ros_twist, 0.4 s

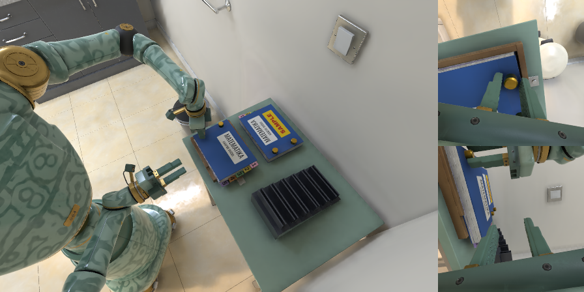R 401 207 129, 70 71 2, -8 5 100, 40. L 414 389 68, 0 1 -100, -26 97 0, 27. Base. Camera 644 -60 750, -19 50 -85, 97 23 -8

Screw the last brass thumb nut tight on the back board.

right_twist: {linear: {x: 0.000, y: 0.000, z: 0.000}, angular: {x: 0.00, y: 0.00, z: 0.00}}
right_gripper: {position: 0.040}
left_twist: {linear: {x: -0.001, y: 0.001, z: 0.000}, angular: {x: -0.02, y: 0.00, z: 1.09}}
left_gripper: {position: 0.027}
cmd_vel: {linear: {x: 0.000, y: 0.000}, angular: {z: 0.000}}
